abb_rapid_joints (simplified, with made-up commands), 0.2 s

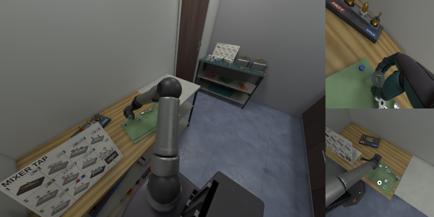R joints 55 50 34 89 11 21 -63, 593 -221 77, 2 1 -100, 96 26 2, 36, tips 15 19 124, 24 70 126, 6 71 125, -10 41 59, -21 40 53. Torso joints 685. Base. Camera -5 88 756, 46 -56 -68, -77 -64 0
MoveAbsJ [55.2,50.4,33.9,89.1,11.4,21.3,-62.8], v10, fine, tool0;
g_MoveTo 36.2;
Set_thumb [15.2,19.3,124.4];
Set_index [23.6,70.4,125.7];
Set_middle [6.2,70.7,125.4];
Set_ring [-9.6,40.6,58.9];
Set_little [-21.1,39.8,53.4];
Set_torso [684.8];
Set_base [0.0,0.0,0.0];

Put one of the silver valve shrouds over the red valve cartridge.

MoveAbsJ [55.3,49.7,33.9,89.1,11.5,22.0,-62.6], v30, fine, tool0;
g_MoveTo 21.4;
Set_thumb [15.8,31.7,122.4];
Set_index [22.9,64.1,124.5];
Set_middle [6.2,63.4,123.4];
Set_ring [-9.7,41.4,57.3];
Set_little [-21.0,40.4,52.5];
Set_base [0.0,0.1,0.0];
